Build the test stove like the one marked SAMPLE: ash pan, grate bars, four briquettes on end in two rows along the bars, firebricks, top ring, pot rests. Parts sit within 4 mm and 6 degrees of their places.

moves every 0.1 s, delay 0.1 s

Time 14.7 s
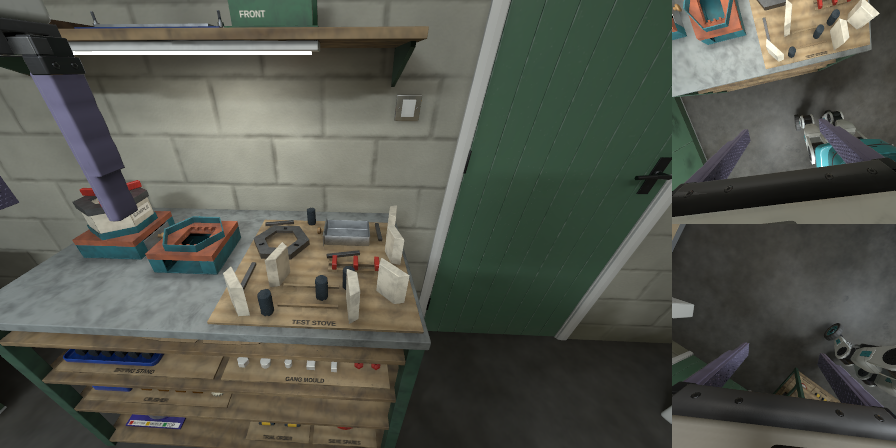C532 R666582240500600501410500457128e628544183 L430531306500600500599500487128e387486248 E507532

R502500494500505500500
hold
hold
hold
B500500502
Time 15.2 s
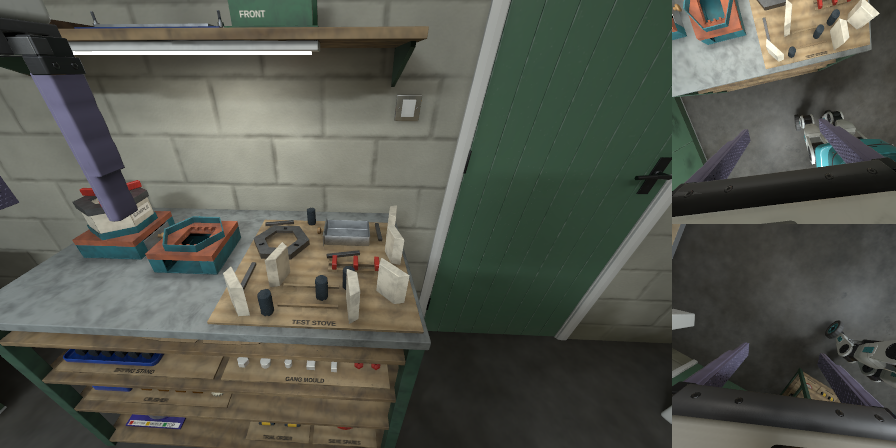C532 R667582238500600500407500463128e627544181 L430531306500600500599500487128e387486248 E507532

B500500508
B500500518
B500500530
R499500501 L499500500 B500500541
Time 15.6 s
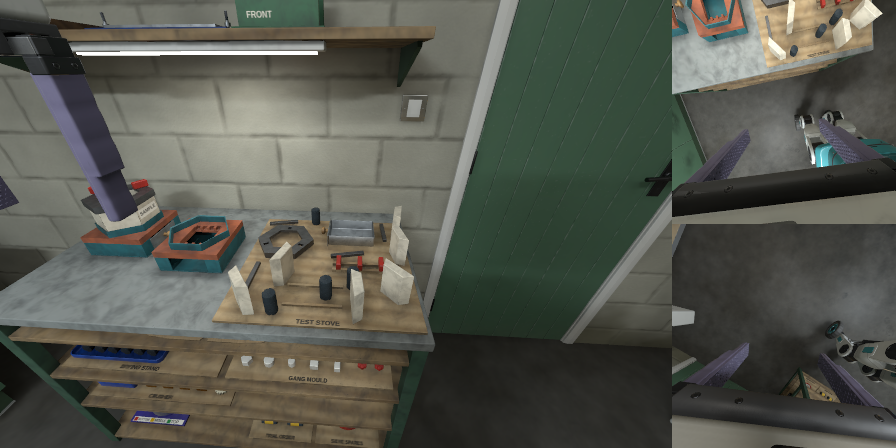C532 R667582238500600500407500462128e628544183 L430531306500600500599500487128e387486246 E507532

B500500550
R500500501 B500500557
B500500564
L499500499 B500500570
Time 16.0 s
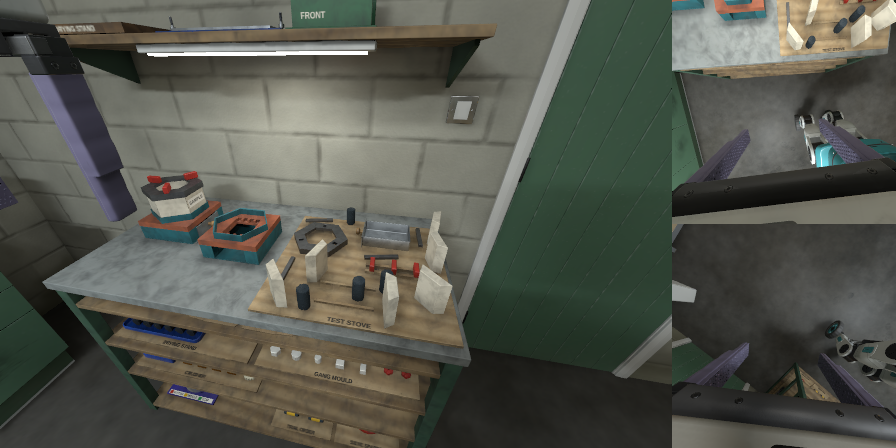C532 R667582239500600500407500462128e627544181 L430531306500600500599500487128e387486248 E507532

B500500575
B500500577
R500500501 B500500577
B500500576
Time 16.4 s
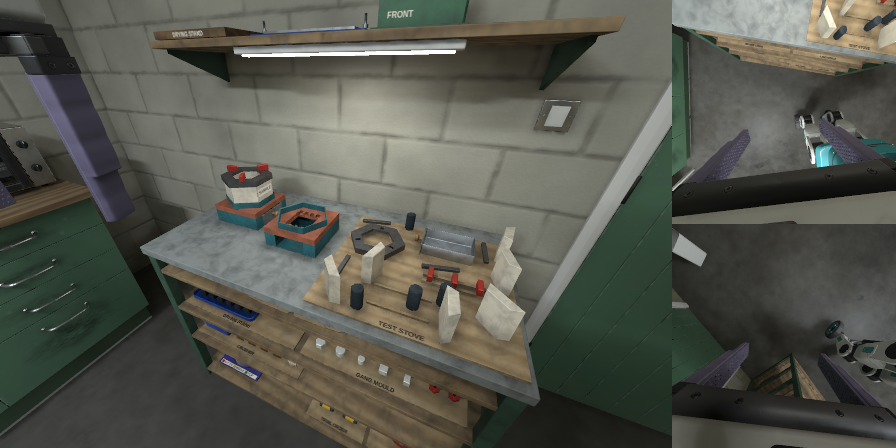C532 R667582239500600500407500462128e628544182 L429531305500600500599500487128e387486248 E507532

R500500500 B500500574
B500500570
B500500564
B500500557
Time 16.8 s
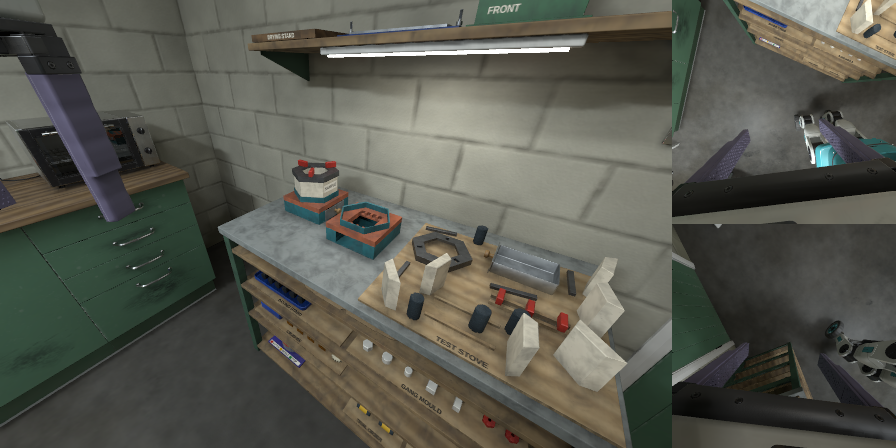C532 R667582239500600500407500462128e628543182 L429531305500600500599500487128e387486247 E507532

R500500499 L501500500 B500500549
B500500540
R500500499 B500500529
B500500518
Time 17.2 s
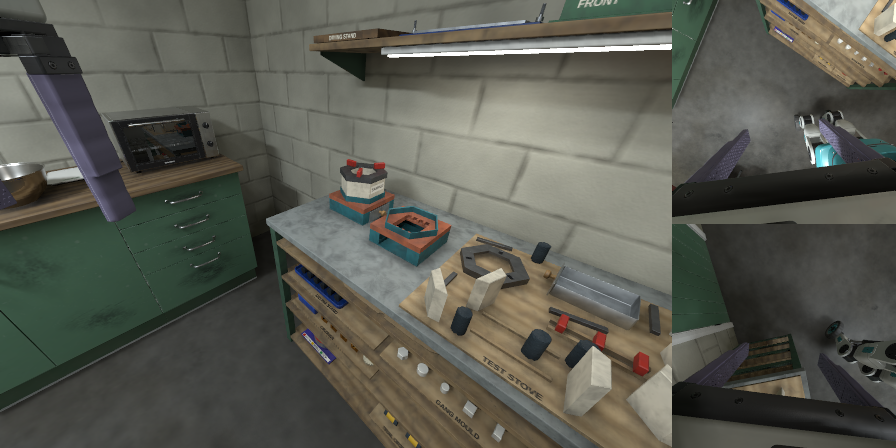C532 R667582239500600500407500462128e628544181 L430531305500600500599500487128e387486248 E507532

R501500499 L501500501 B500500508
R501500498500500500500 B505500502
R500500499 B515500499
B527500499
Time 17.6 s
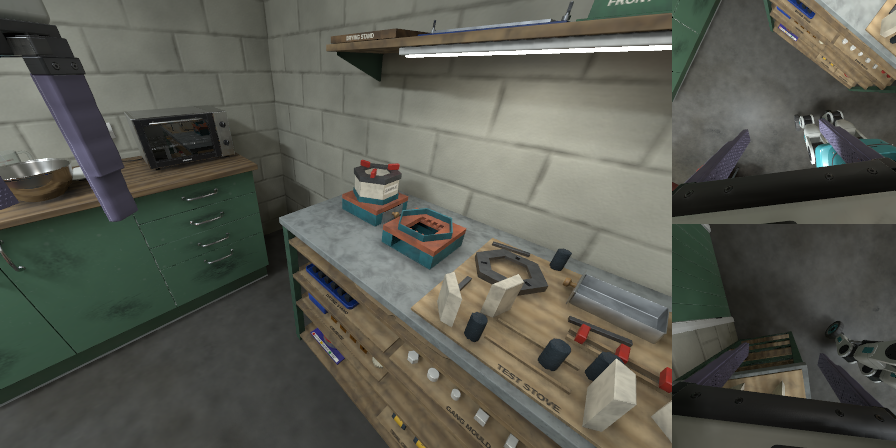C532 R667582238500600500407500462128e627544182 L430531306500600500599500487128e387486248 E507532

B538500500
B547500500
B554500500
B560500500
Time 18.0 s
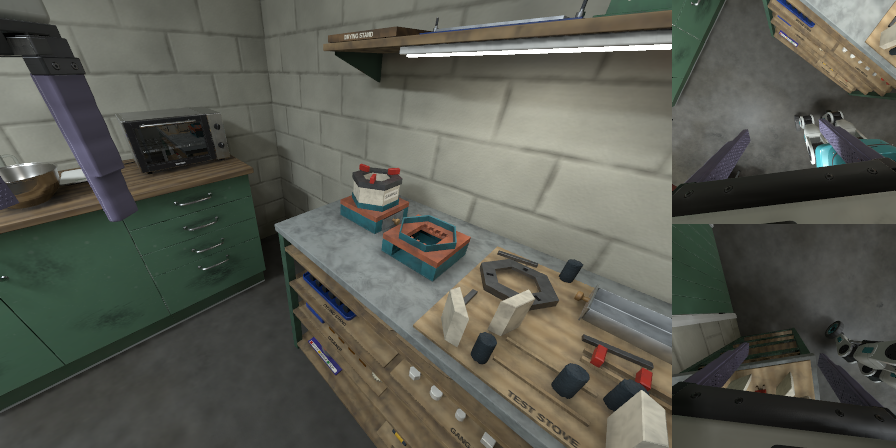C532 R667582238500600500407500462128e627544181 L430531306500600500599500487128e387486248 E507532

B564500500
B565500500
B564500500
B561500500
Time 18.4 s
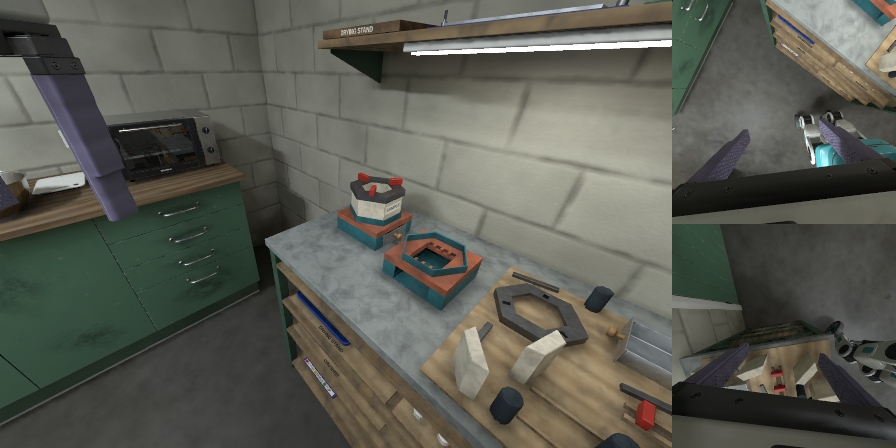C532 R667582238500600500407500462128e627543181 L430531306500600500599500487128e387486248 E507532

B556500500
B549500500
B541500500
B531500500
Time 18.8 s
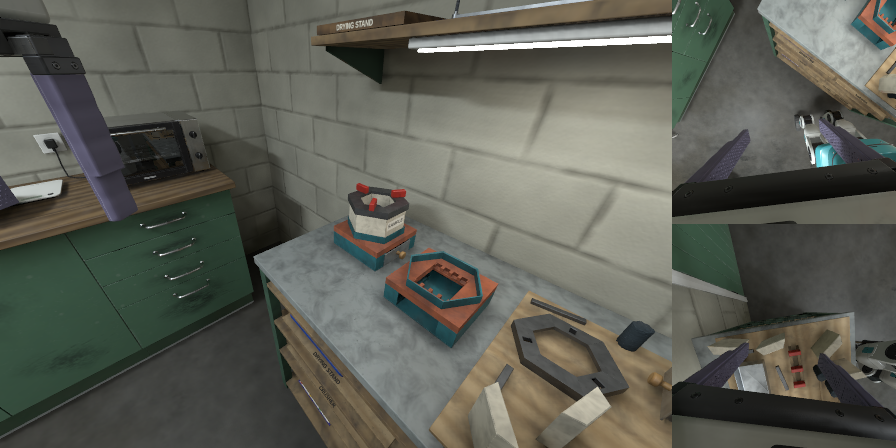C532 R667582238500600500407500462128e628543183 L430531306500600500599500487128e387486249 E507532

B521500500
hold
B501500507
B499500522
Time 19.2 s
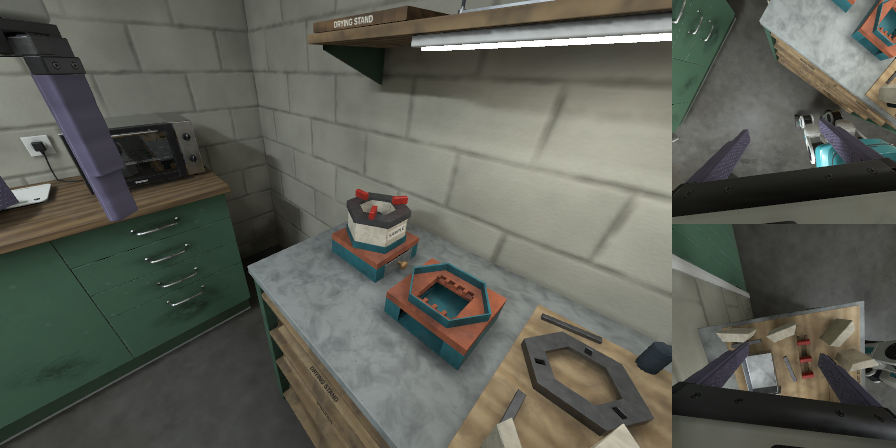C532 R667582238500600500407500462128e627543181 L430531306500600500599500487128e387486247 E507532

B500500539
R500500503 L499501501 B501500553
B501500561
R499500501 B500500563
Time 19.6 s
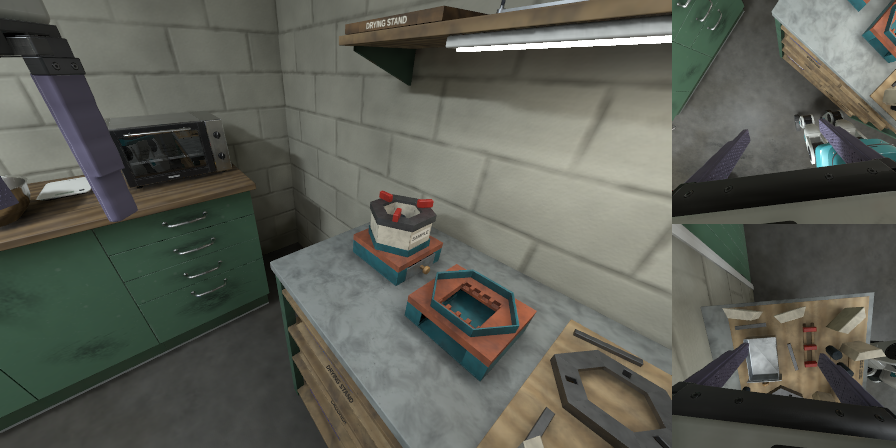C532 R667582238500600500407500462128e628543185 L430531306500600500599500487128e386486245 E507532

B500500558
B500500548
R501500499 B500500533
B500500515
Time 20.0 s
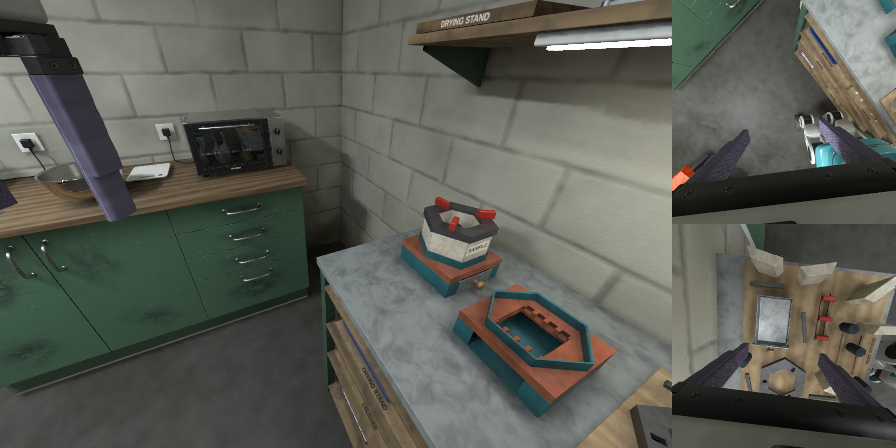C532 R667582239500600500407500462128e628543183 L430531306500600500599500487128e387486247 E507532

R501500497 L501499500
hold
hold
hold
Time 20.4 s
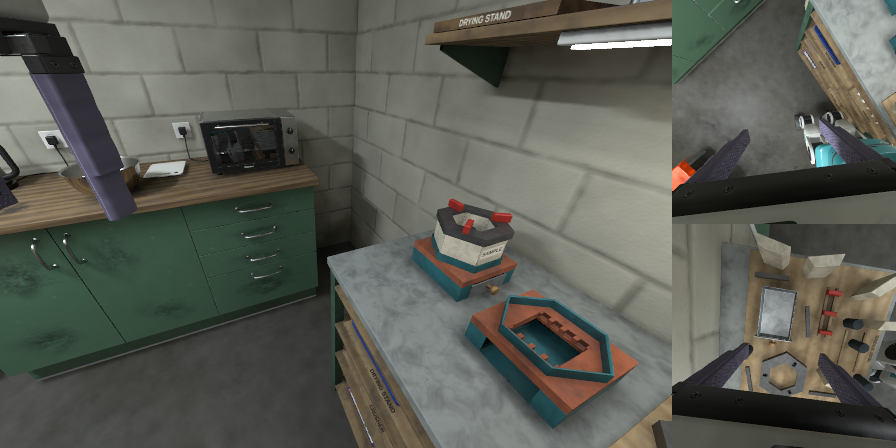C532 R667582238500600500407500462128e627543181 L430531306500600500599500487128e387486248 E507532

hold
E488502
E464505
E432510
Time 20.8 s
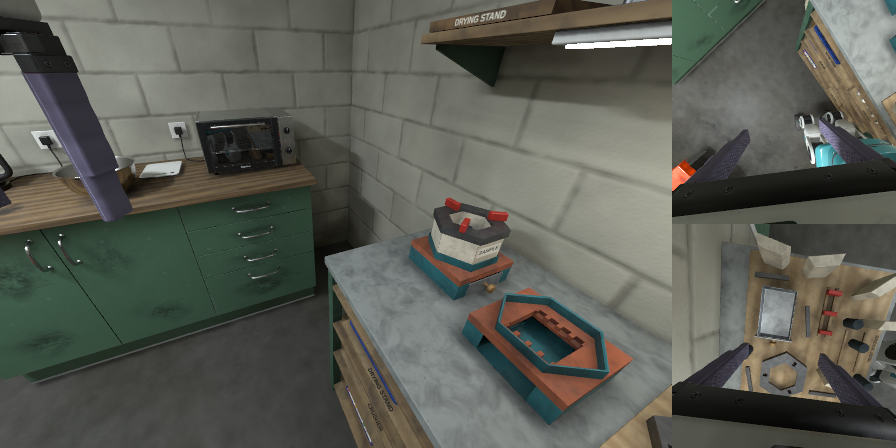C532 R666582247500600500409500458128e629543188 L426531302500600500600500492128e386486242 E504532

E400514
E374518
E357520
E352521
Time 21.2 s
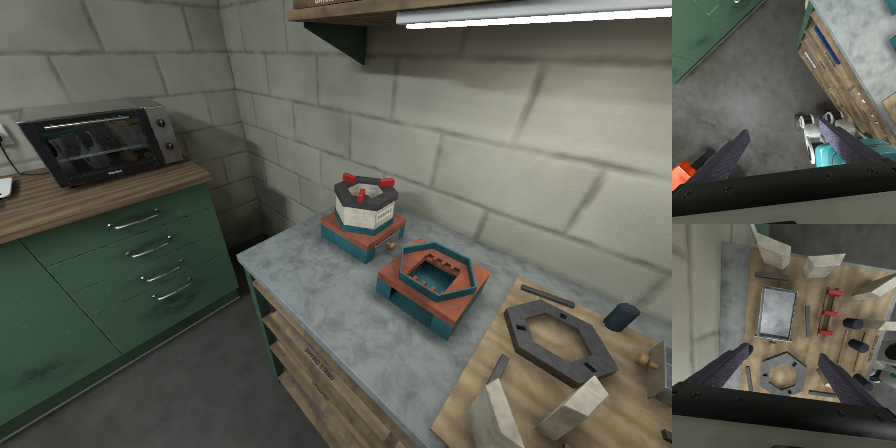C536 R637580325500600500440500420128e632542255 L399529259500600500591500541128e392484188 E476536

E360520
E378517
E407513
E442508
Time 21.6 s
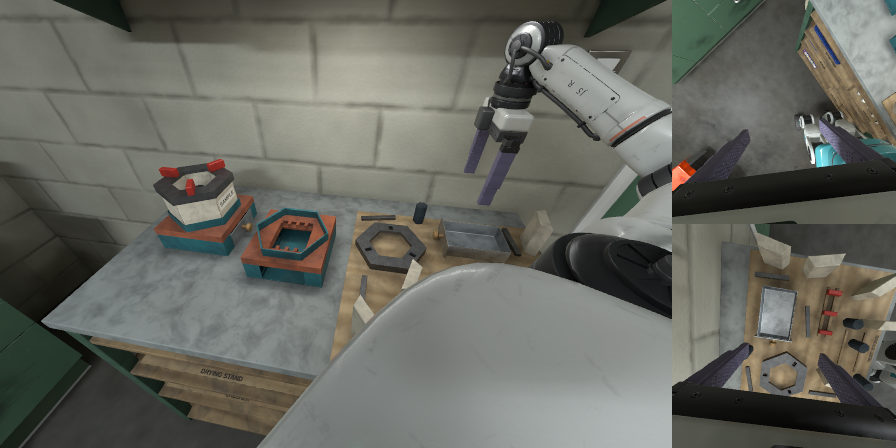C541 R564578384500600500492500400128e597540323 L397528203500600500556500583128e430483139 E444541

hold
hold
hold
hold
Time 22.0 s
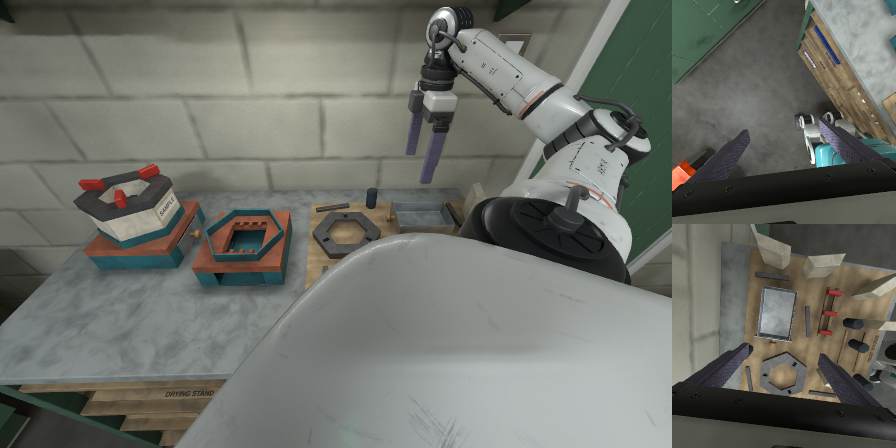C541 R548578390500600500502500400128e587540333 L400527193500600500547500588128e439482132 E438541

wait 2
R501508502
R502517504e505492495 Le500500500
R503530506e507485492
R503540508e504491496
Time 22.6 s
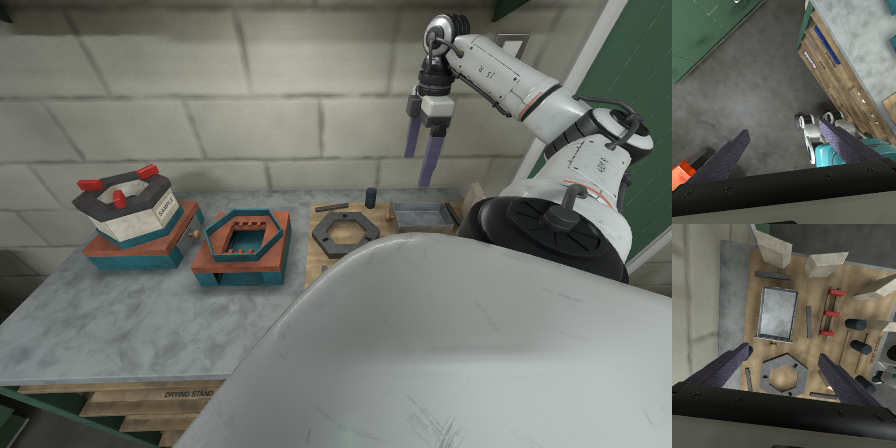C541 R548582391500600500502500400128e588538332 L400527193500600500547500588128e439482132 E438541

R504546510e502500498
R504549512e500503500
R504548511e497504504
R503544510
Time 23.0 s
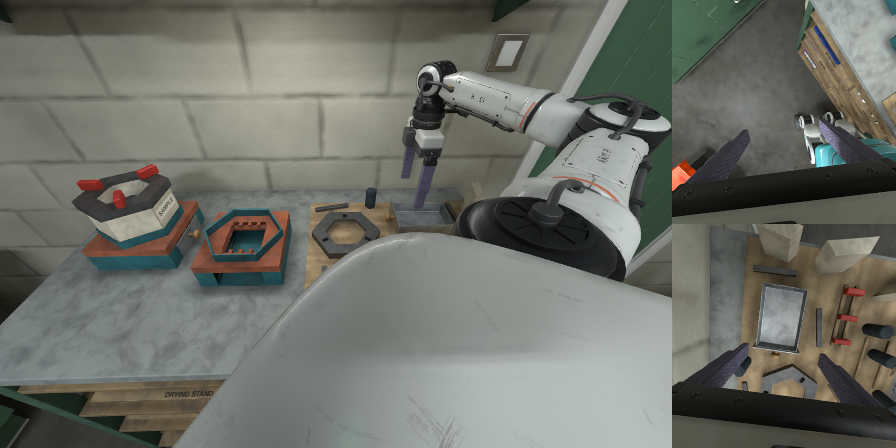C541 R550601395500600500502500400128e588536331 L400527193500600500547500588128e439482132 E438541

R503533507
R502521504
R500509503
R500502501
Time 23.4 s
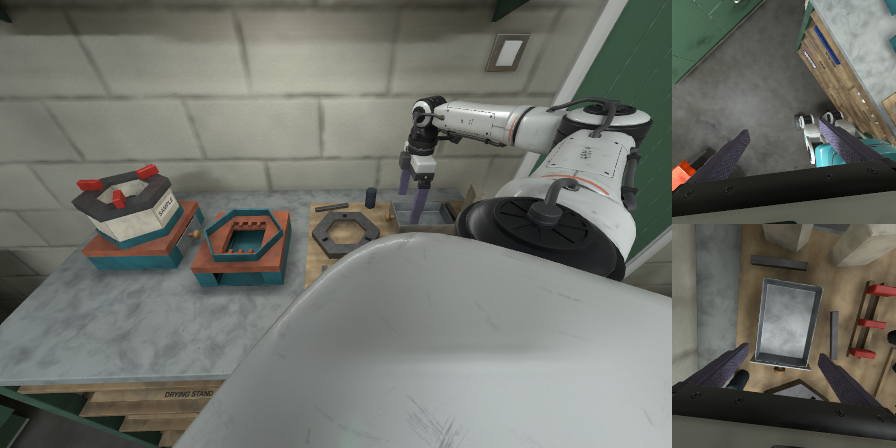C541 R551616398500600500502500400128e586537333 L400527193500600500547500588128e439482132 E438541

hold
R501500500500501500500
hold
hold
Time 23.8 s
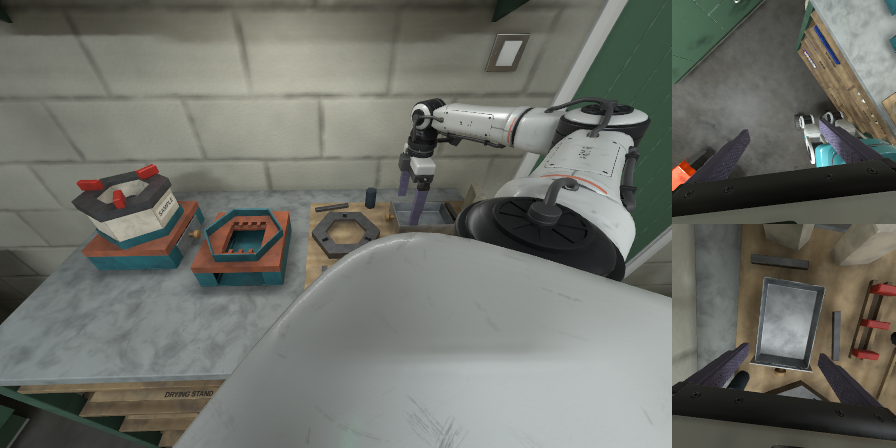C541 R551617399500600500502500400128e586537333 L400527193500600500547500588128e439482132 E438541

hold
R499501500
R499503500
R500505500
R500505500
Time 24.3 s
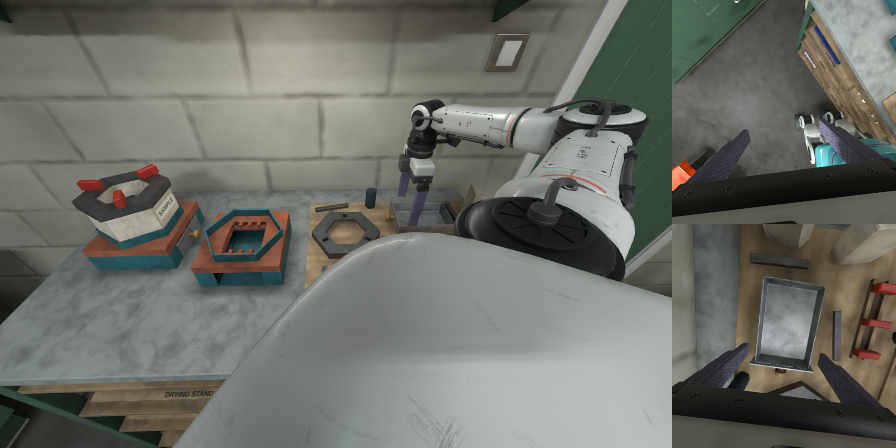C541 R551618399500600500501500400128e586537333 L400527193500600500547500588128e439482132 E438541

R500505500
R500505500500501500500
R500505500
R500505500
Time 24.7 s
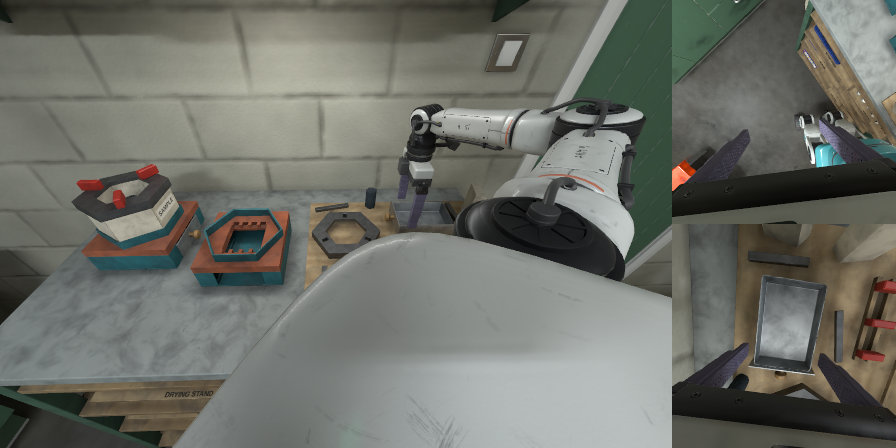C541 R551620399500600500500500400128e586537334 L400527193500600500547500588128e439482132 E438541

R500505500
R500505500
R500506500
R500506500
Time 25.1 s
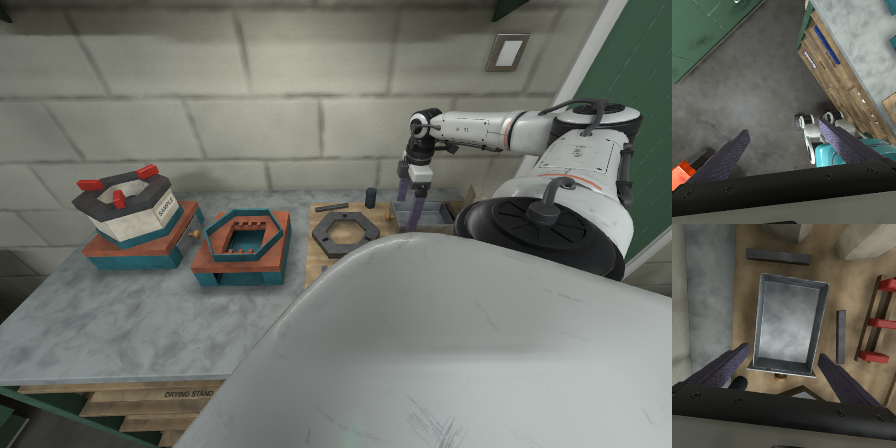C541 R551623399500600500500500400128e585537334 L400527193500600500547500588128e439482132 E438541

R500505500
R500505500
R500505500
R500505501
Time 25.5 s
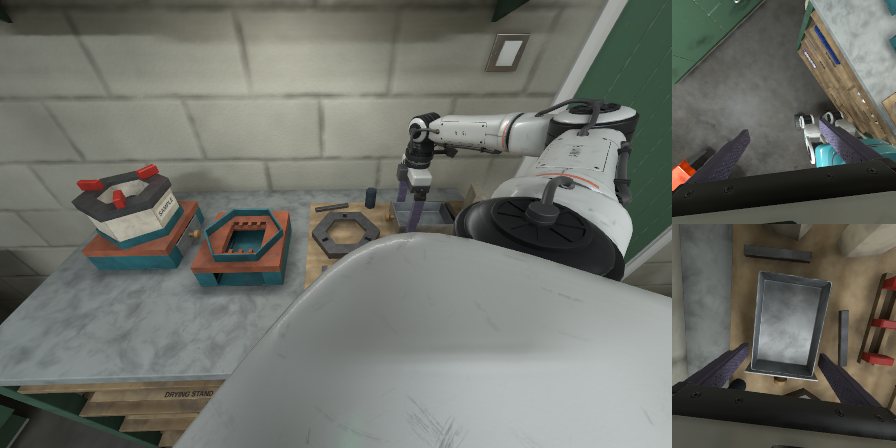C541 R551625399500600500500500400128e585538335 L400527193500600500547500588128e439482132 E438541

R500505500
R500505500
R500505500
R500505500
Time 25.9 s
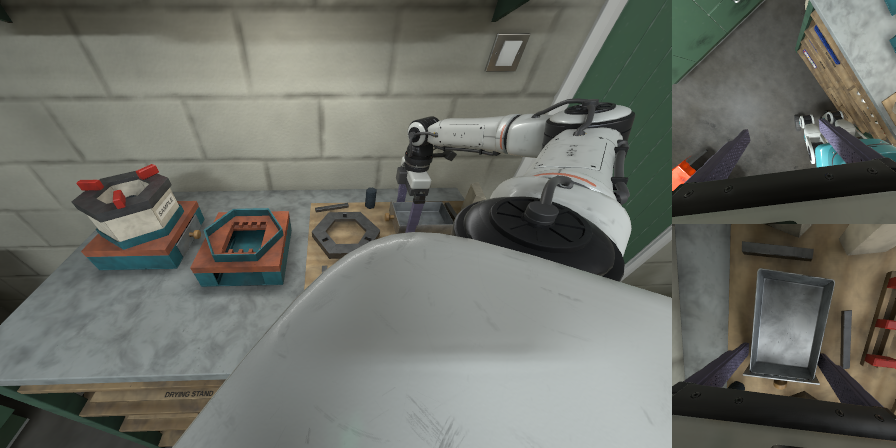C541 R551627399500600500500500400128e584538335 L400527193500600500547500588128e439482132 E438541

R500504500
R500502500
hold
R500500500500500500472
hold
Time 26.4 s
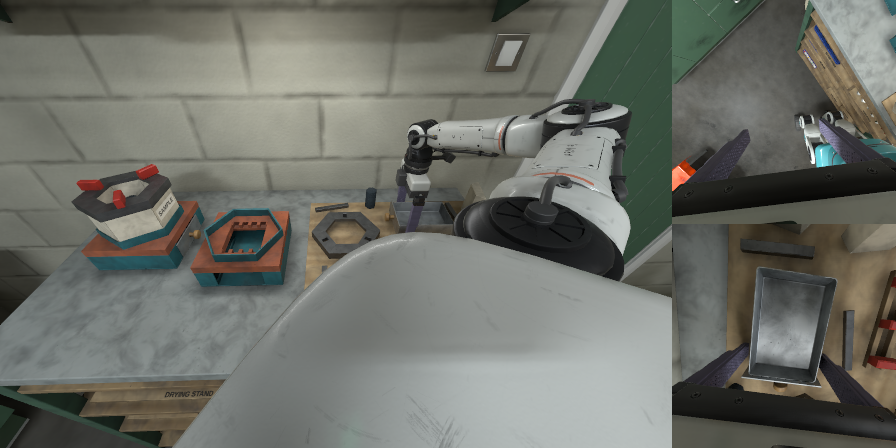C541 R551629399500600500500500400128e584538335 L400527193500600500547500588128e439482132 E438541

hold
hold
hold
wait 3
R500495500
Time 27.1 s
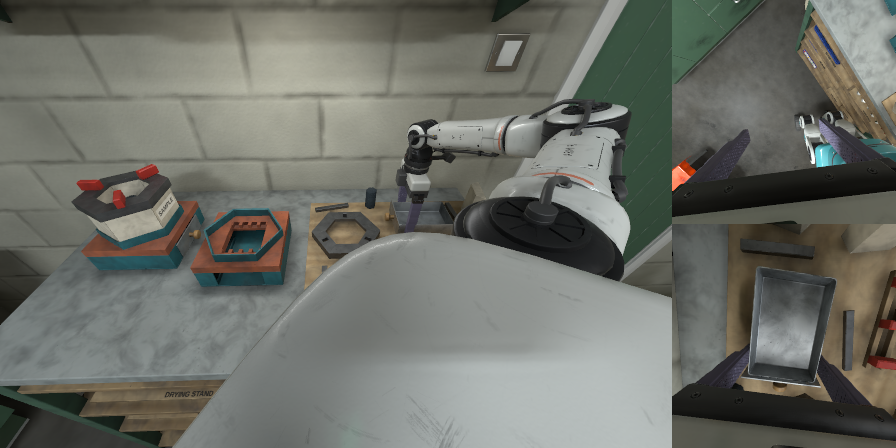C541 R551629399500600500500500400109e584538335 L400527193500600500547500588128e439482132 E438541

R500490500
R497481497500498499500e505501495
R492474493500496499500e507502493
R484471486500493500500
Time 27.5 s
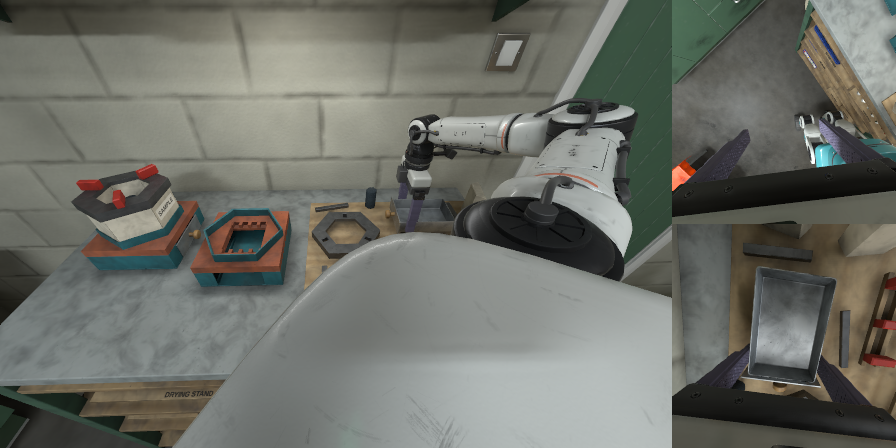C541 R551624398500600500502500400109e585538334 L400527193500600500547500588128e439482132 E438541

R476471479500490500500
R470472474500487500500
R467472471499485500500
R466472470499484500500
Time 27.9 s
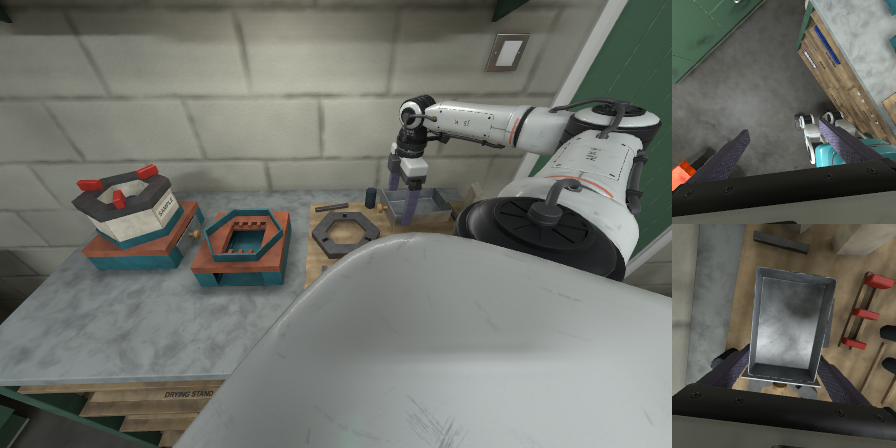C541 R541612390500600501516501401109e588537331 L400527193500600500547500588128e439482132 E438541

R465473470500484500500e496501504
R464477469499484500500e494504507
R463481469499484500500e490503510
R462489468499483500500e487501513
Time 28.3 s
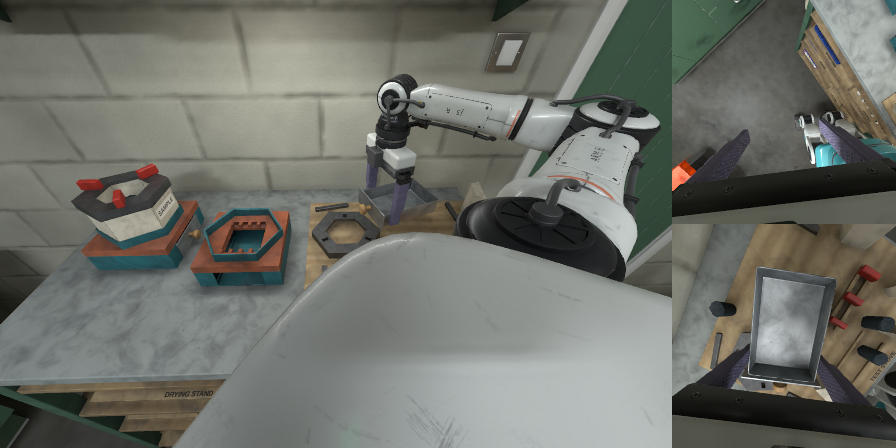C541 R526600377500600501540500408109e587537333 L400527193500600500547500588128e439482132 E438541

R461496466499483500500e484501515
R460498465500483500500e480501517
R460499465500482500500
R460499465500482500500
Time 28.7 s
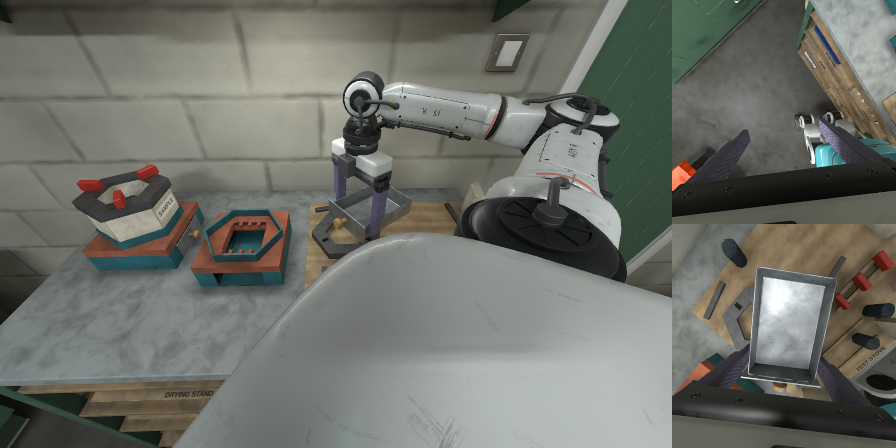C541 R508598362501600500562500422109e579538339 L400527193500600500547500588128e439482132 E438541

R460500465499482500500
R460500465499482500500
R460499466500482501500
R460499465500482501500
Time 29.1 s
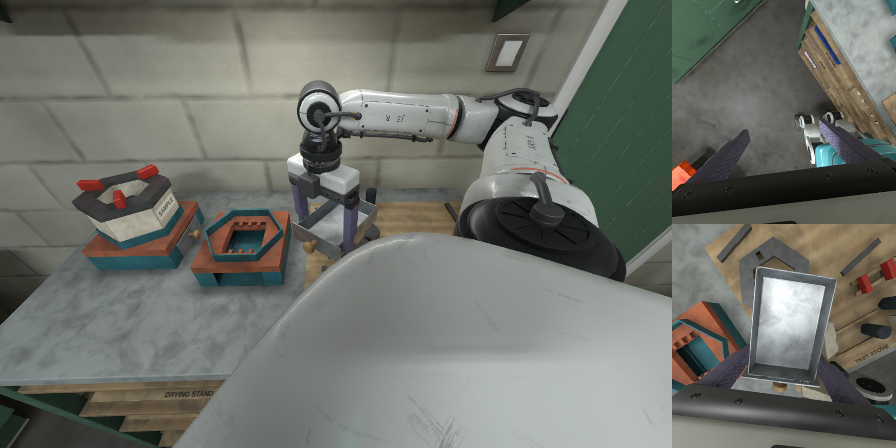C541 R491598347501600500581499442109e565538349 L400527193500600500547500588128e439482132 E438541

R460500465500482500500
R460500465500482500500
R460500466500483500500e447499508 Le501500500
R460501466500483501500e446498503
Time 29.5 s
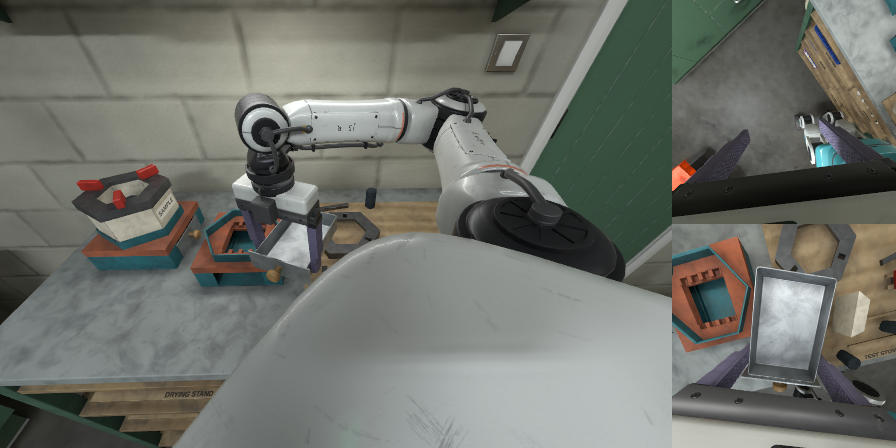C541 R471598329501600500595499470109e537539356 L400527193500600500547500588128e439482132 E438541

R460502466500482501500e446500499
R461505466499482500500e447503495
R462507467500483500500e450503492
R468513472500486501500
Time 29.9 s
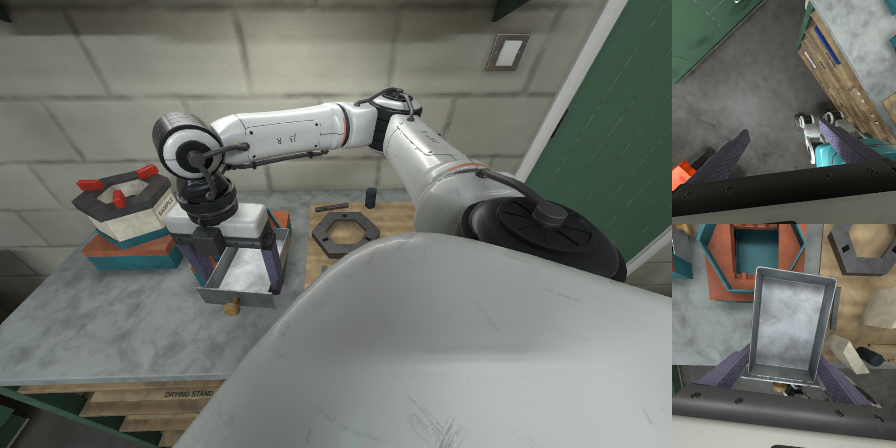C541 R455599316501600500600499493109e518539355 L400527193500600500547500588128e439482132 E438541

R475520478500489501500
R485527488500494501500
R494531495500497501500
R499531499
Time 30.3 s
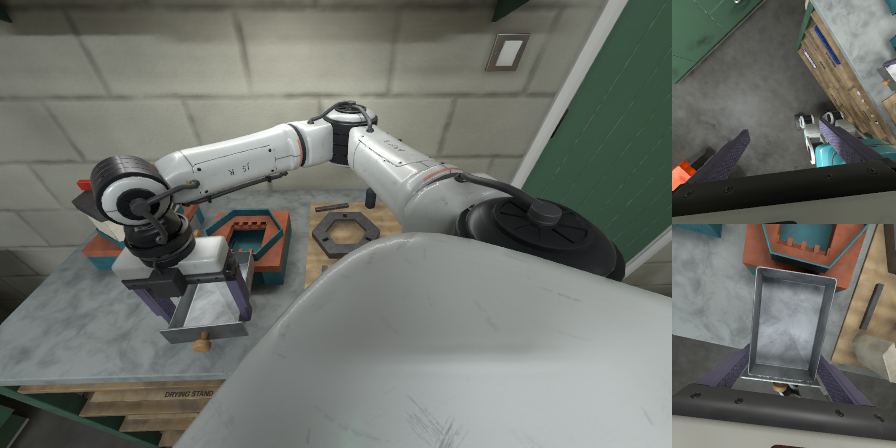C541 R444608306501600500599499510109e504543352 L400527193500600500547500588128e439482133 E438541

R500529500
R500528501
R500526501
R501519500
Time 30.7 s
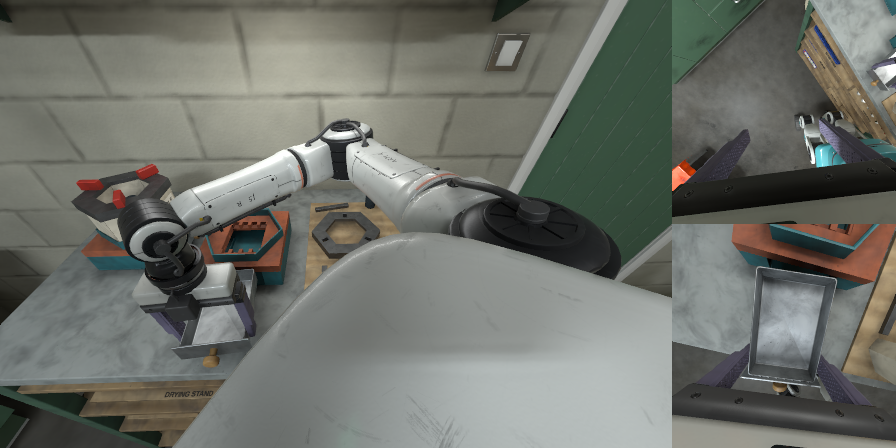C541 R443622306500600500599500512109e504550351 L400527193500600500547500588128e439482132 E438541

R501512500
R500505500
hold
hold
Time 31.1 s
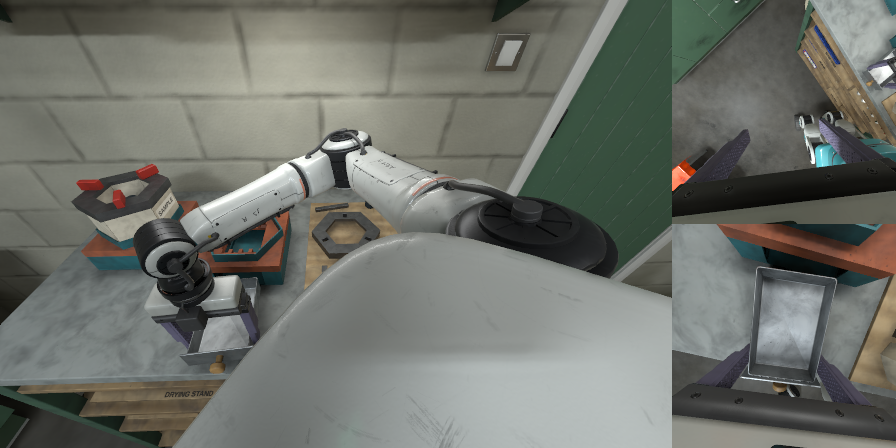C541 R444628306500600500599500511109e504553350 L400527193500600500547500588128e439482132 E438541

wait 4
R500499501
R500499503
R500499505501501500500
R500499505
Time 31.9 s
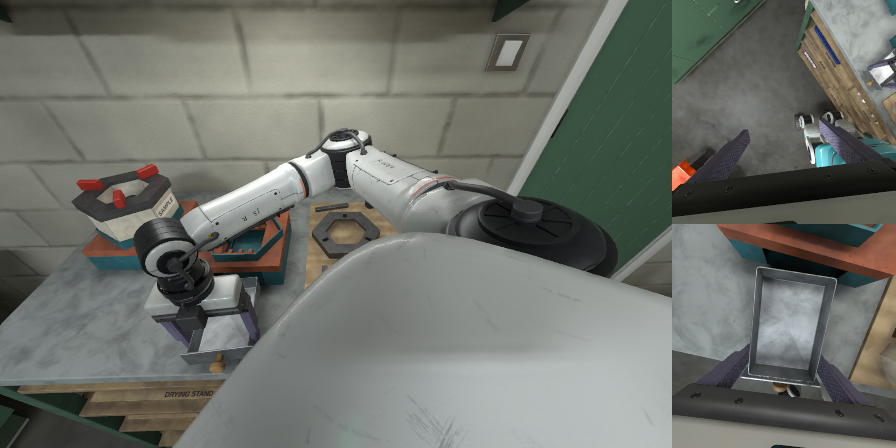C541 R444628307500600500599500511109e504553350 L400527193500600500547500588128e439482132 E438541

R500499506
R500499506
R501499504
R503499502
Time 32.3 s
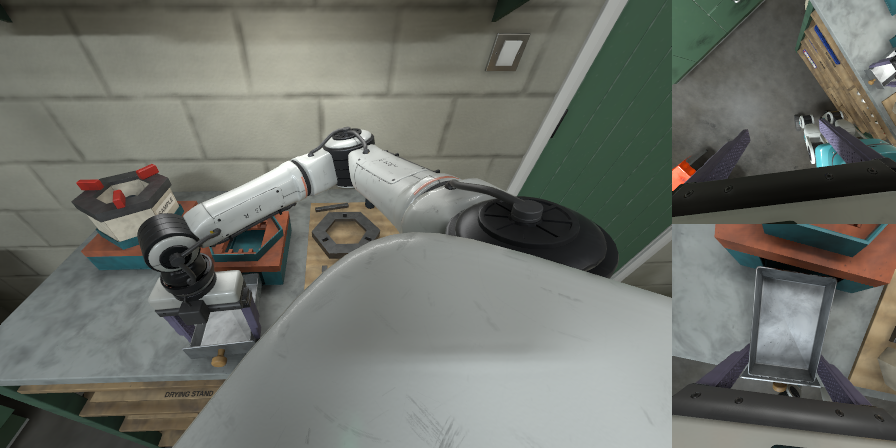C541 R444628309500600500599500510109e505552351 L400527193500600500547500588128e439482132 E438541

R504499502
R504499503
R503499503501501499500
R501499504
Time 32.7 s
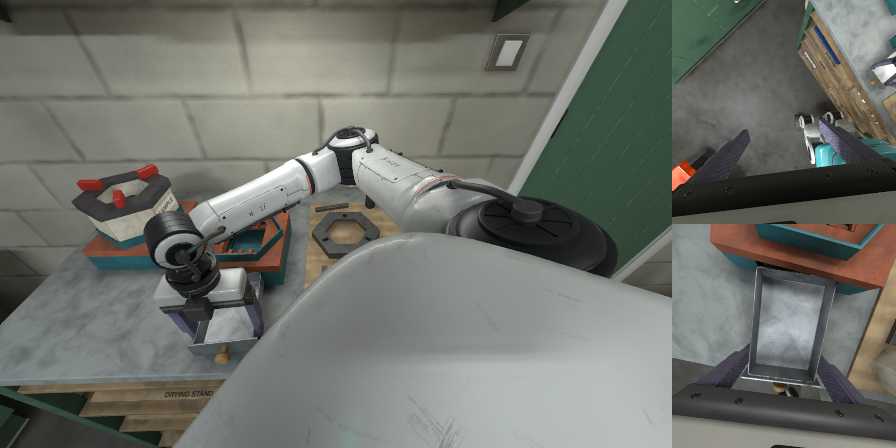C541 R445628310500600500599500510109e507552352 L400527193500600500547500588128e439482132 E438541

R499499505500502500500
R498499505500503500500
R497500505501503500500
R497500504501503500500
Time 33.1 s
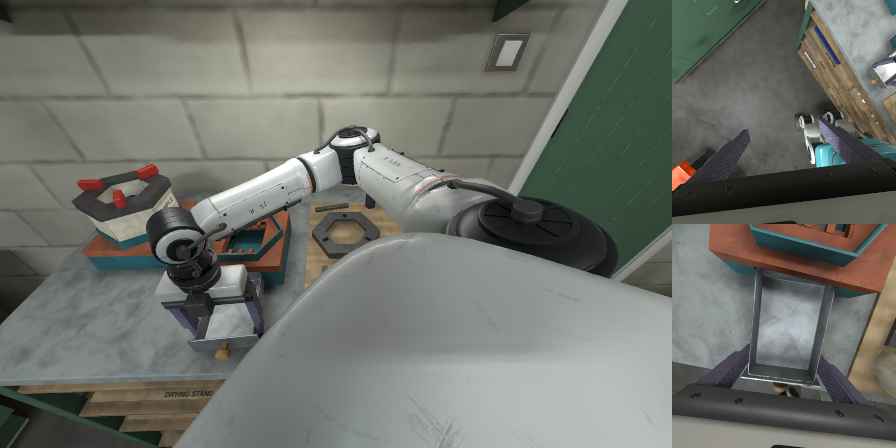C541 R444628312500600500600500509109e507552352 L400527193500600500547500588128e439482132 E438541

R498499502
R499499501500501500500
hold
R500499500
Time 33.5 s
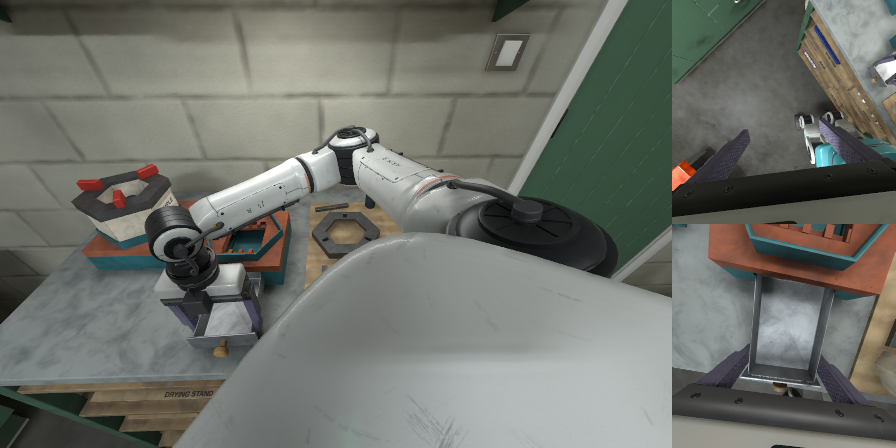C541 R444628313500600501600500506109e507552352 L400527193500600500547500588128e439482132 E438541

hold
R499499502501501500500
R497499506501502500500
R496499512500503500500
R496499517500503500500
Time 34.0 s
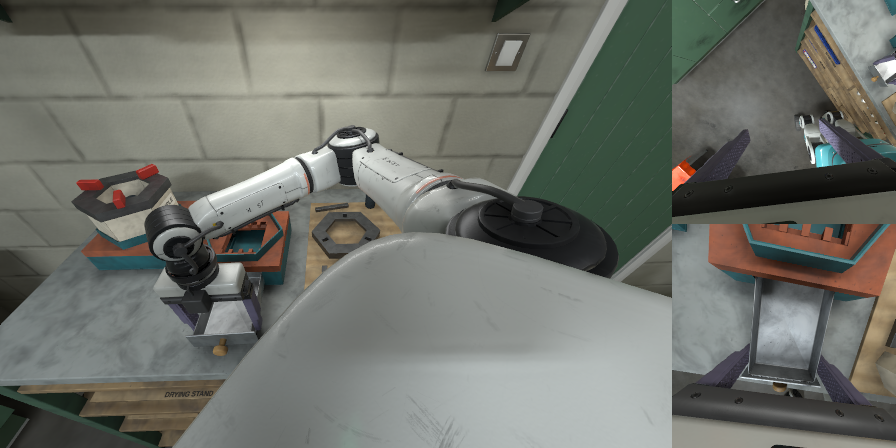C541 R443628314500600501600499505109e507552352 L400527193500600500547500588128e439482132 E438541

R497499522500502500500e506494503
R498499525
R499499527
R499499527
